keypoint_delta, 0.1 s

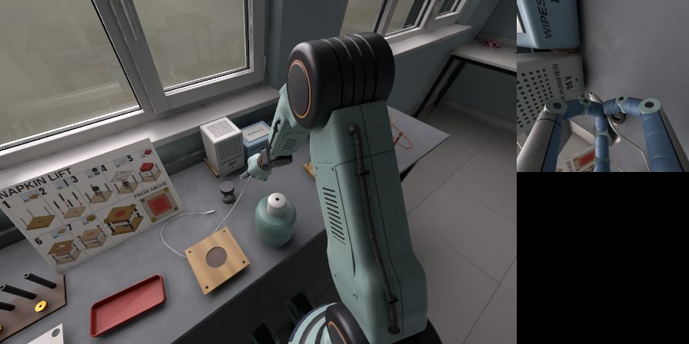R -32 621 559, -36 84 41, 3 45 -89, 2, tips 0 -7 131, 9 4 133, -9 4 133. Base. Camera 720, 0 74 68, 100 0 0

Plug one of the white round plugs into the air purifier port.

R498519523474492489477490498t500502499i492497495m507498496 B500500500
